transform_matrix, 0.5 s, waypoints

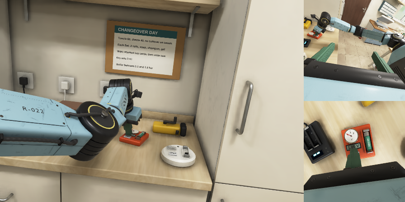R 640 -456 40, 41 -13 -91, -28 -96 1, 0. L 424 -44 343, -27 -91 -31, -96 23 17, 110. Camera -154 -565 390, 97 4 -26, 6 -99 10
right matrix: 0.870 -0.280 0.406 0.640 -0.250 -0.960 -0.126 -0.456 0.425 0.009 -0.905 0.040; gripper: 0.000
left matrix: 0.079 -0.959 -0.272 0.424 -0.345 0.230 -0.910 -0.044 0.935 0.166 -0.312 0.343; gripper: 0.110

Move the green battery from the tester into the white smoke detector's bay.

right matrix: 0.835 -0.287 0.470 0.653 -0.247 -0.958 -0.148 -0.497 0.493 0.007 -0.870 0.061; gripper: 0.021
left matrix: 0.080 -0.959 -0.272 0.424 -0.345 0.229 -0.910 -0.044 0.935 0.166 -0.312 0.343
